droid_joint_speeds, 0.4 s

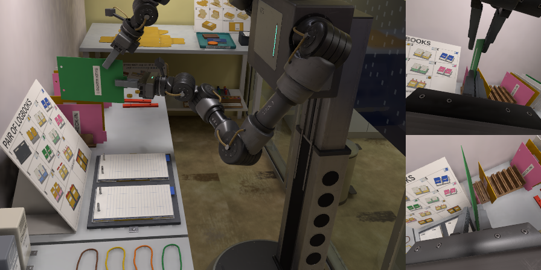R joints 121 4 -118 100 -71 -8 19, 613 -96 1159, 56 -15 -82, -26 -97 0, 20. L joints 26 -7 -66 99 57 -32 -9, 581 -91 1095, 97 -26 1, -26 -97 0, 1. Torso joints 826. Base. Camera 613 1293 1616, -20 -87 -46, -98 20 5

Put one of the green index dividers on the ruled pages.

[0.21, -0.04, 0.00, 0.15, 0.01, 0.17, 0.14, 0.82, -0.01, 0.06, -0.03, 0.09, 0.06, -0.05, -0.19, 1.00, 0.001, 0.000, 0.000, 0.000]
